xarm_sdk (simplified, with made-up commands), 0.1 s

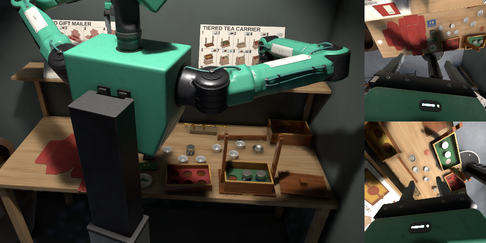R 607 -347 1216, 1 -1 -100, -100 -1 -1, 58. L 423 252 1457, 0 0 -100, 0 -100 0, 110. Base. Camera -713 -457 1868, 78 30 -55, 36 -93 1
right.set_servo_cartesian([607.5, -347.4, 1215.7, -179.4, -0.5, -89.2])
right.set_gripper_position(447)
left.set_servo_cartesian([423.4, 252.0, 1456.7, 179.9, 0.1, -0.1])
left.set_gripper_position(850)
base.move(0.0, 0.0, 0.0)

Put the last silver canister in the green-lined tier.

right.set_servo_cartesian([607.3, -349.4, 1215.6, -179.4, -0.5, -89.2])
left.set_servo_cartesian([423.1, 249.7, 1457.6, 179.9, 0.1, -0.1])
base.move(-0.6, 3.9, 0.3)
